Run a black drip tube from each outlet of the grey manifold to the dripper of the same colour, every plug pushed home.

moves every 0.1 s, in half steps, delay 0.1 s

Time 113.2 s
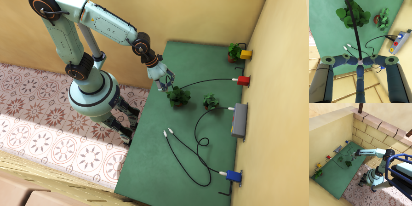C560 R489687372533591474574458448013t500484632i512507632m489506631e396583404

R570500449479450498500i495495496m501499500
R572510450477450499500t500504497i494494495m502499499
R574518449476450500500
R573528447474450501500
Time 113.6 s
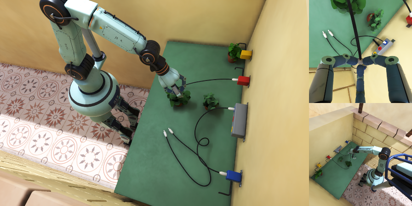C560 R505686361545586476586451485012t500485632i513507632m489506632e406587399

R571536448471452500500t500505497m501499500
R570544449471454500500
R567552453472456502500
R564560456473460504500
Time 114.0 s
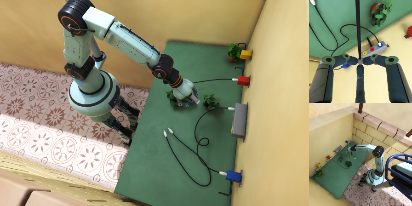C560 R521693349552582476585454526012t500484632i513507632m489506632e420594392

R560566461473462504500
R557572466473466504500
R552578469476468504500
R547582473479472505500
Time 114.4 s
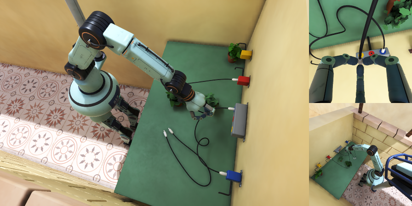C560 R536709339557579475573466559012t500485632i513507632m489506632e436610383

R543586478482476505500
R534578486488486504500
R524568493495492503500
R516550499
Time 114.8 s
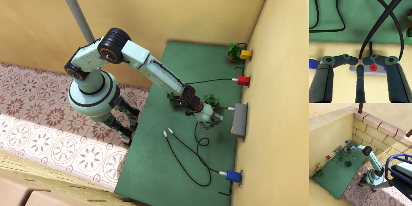C560 R543724335557578475565476572012t500485632i512507632m489505632e444621379

R509536499t500504497i496495496m500501500
R504520499t500503498i497496497
Ri496495497
Ri496495496
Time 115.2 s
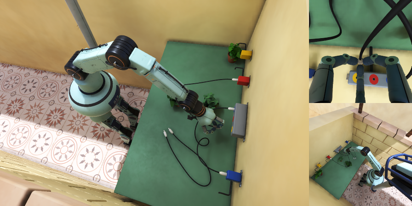C560 R546732334557578475564476573012t500485632i513507632m489506632e448628378

hold
hold
R510492510501498497500t500505497i494494495m501499499
R520480522499498496500m502499499
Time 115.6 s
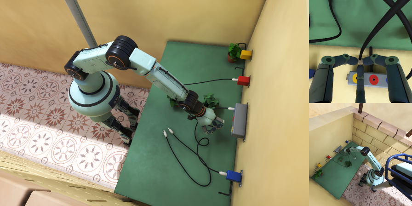C560 R546732334557578475564476573012t500485632i513507632m489506632e448628378

R528472530500498493500
R532470532498498489500
R534474528499498488500i494493494m501499500
R532478519499500488500
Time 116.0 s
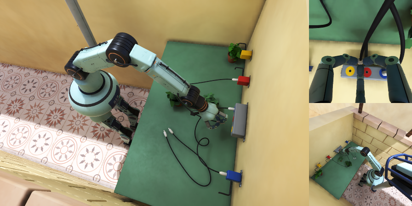C560 R552726341562574476561473575012t500485632i512507632m490506631e449626382

R530486511499500491500
R523492506500500493500
R518498502
R515500497
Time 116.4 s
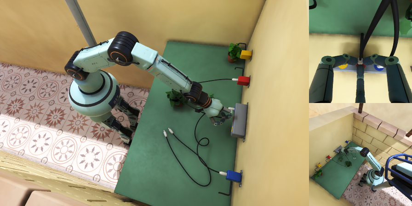C560 R558723343567570476559469574012t500485632i512507632m490506631e450628383

R511500498
R508498497i493493494m500500501
R508500497
R508500497
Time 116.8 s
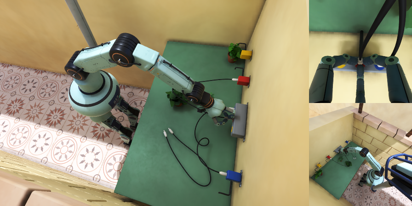C560 R560723342567570476559469574012t500485632i513507632m490506631e451629382

R506502498t500506496i492492493m502499500
R503504498t500507495i491492492m504498498
R503502498t500508495
R505500497i490491491
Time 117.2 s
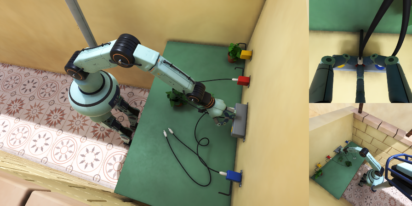C560 R561723342567570476559469574012t500485632i513507632m489506632e451630382

R504500499
R506500501t500507495i491492492
R506498501
R506498501
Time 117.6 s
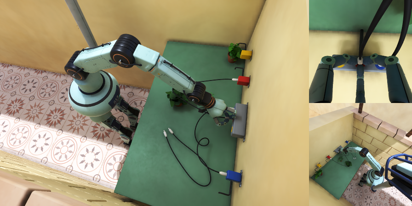C560 R561723342567570476559469574012t500485632i513506632m490505631e451630382

R506498498
R505498497
R504500495m502499500
R504500495
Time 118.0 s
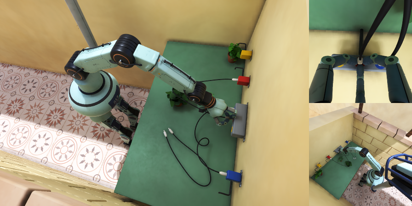C560 R562723342567570476559469574011t500484632i513506632m490505631e451630382

R505502497
R506502498
Rm500499501
R504502499
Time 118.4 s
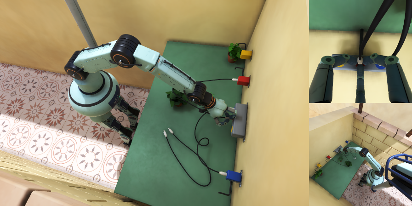C560 R562723342567570476559469574011t500484632i513506632m491505631e451630382

hold
hold
hold
Rt501511492i487490488m504497498
R502500499i486490487
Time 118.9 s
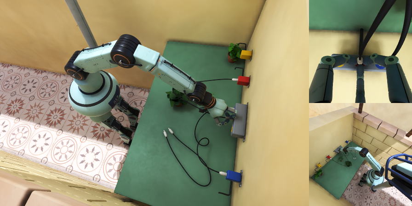C560 R562723342567570476559469574011t500484632i513506632m490505631e451630382

R504500499t501512492
R506500498i486489487
R508500497
R508502494
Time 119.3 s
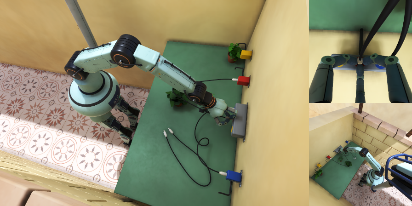C560 R562723342567570476559469574011t500485632i513506632m491505631e452630382

hold
R508502497t501511492m502498500
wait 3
Rt501511492m501499501
hold
hold
Rt500506496i493494494m500499501
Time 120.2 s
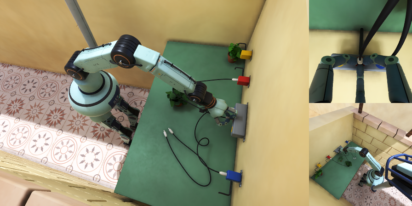C560 R562723342567570476559469574010t500485632i513506632m491504630e452631382

Rt500500501i499500500m501500500
Rt500498500i502501500m498501500
Rt500496500i503502500m496503500
Rt500489500i509505500m486508502
Rt500487500i513508500m479512504
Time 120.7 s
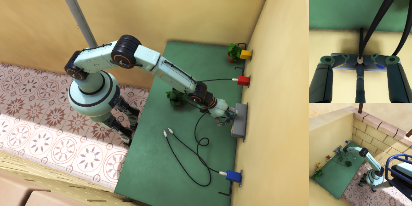C560 R563723341567570476559469574014t500481632i515508632m492504627e452631382

Rt500492500i509507500m478514505
Ri507505500m480513506
R503500501i504503501m481512507
R497496502m481512508
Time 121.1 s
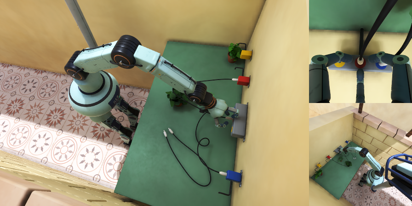C560 R562723341567570476559469574037t500471632i525514632m481511626e452631382

R488504504i502502501m484509507
R479508505m503498501
R475508505i501501501m511494499
R481504504m511493498
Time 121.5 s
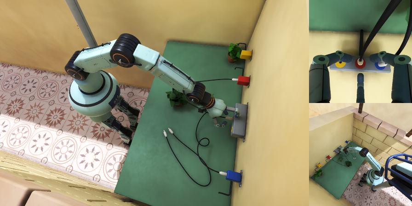C560 R560723342567570476559469574052t500471632i526516632m463521635e451629382

R489506502m510494498
Ri499499500m504497499
hold
Ri498498500
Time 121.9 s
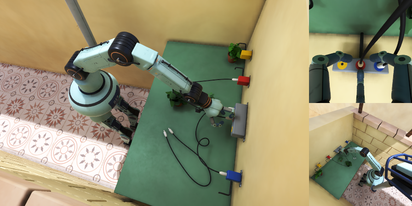C560 R557724343567570476559469574043t500471632i526516633m475514633e450627383

hold
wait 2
R500502500490496492500t500505501i495497500m505498500
R502502499479492483500
R500504500476490480500t500505500i495497500m504498500
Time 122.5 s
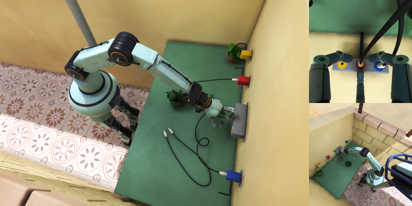C560 R558724343570566474557471577037t500474633i523513633m477513633e450627383

R500502500476488480500t500504500i495497500m504497500
R502502499479488476500i495497500m504497500
R502502499480488475500t500503500i495497500m504497500
R502502499483486475500t500504500i495497500m505498500
